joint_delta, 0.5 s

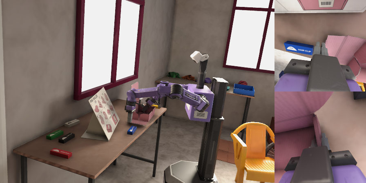R joints 89 31 88 115 -89 -112 134, 511 -66 25, 54 -12 -83, -23 -97 -1, 13. L joints 123 34 41 72 -34 -89 36, 610 314 49, 2 9 -100, -22 -97 -9, 7. Torso joints 562. Base. Camera 489 2154 731, 4 -97 -23, -99 -7 9

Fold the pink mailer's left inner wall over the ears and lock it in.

R499500499500497500500496 L481508515504478507506497
